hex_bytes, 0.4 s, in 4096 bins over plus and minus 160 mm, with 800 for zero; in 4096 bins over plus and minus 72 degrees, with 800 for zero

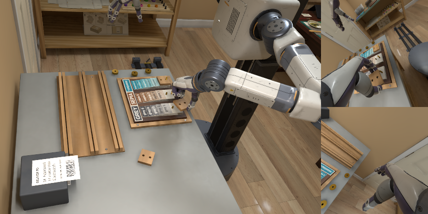R -46 539 1086, 0 100 0, -95 0 -30, 96, tips 15 -12 123, 21 106 124, 4 106 125, -13 107 122, -28 104 102. L 195 653 763, -1 100 -1, 54 0 -84, 45, tips 15 -16 124, 24 -75 125, 7 -75 125, -10 -43 56, -22 -42 51. Camera 731, 11 67 74, 99 -17 0

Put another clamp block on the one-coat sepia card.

7FF8008008008008000008008008008008008008008008008008008008008008008EA3DA8427FF7FF973AFB800800800800800800800800800800800800800800800
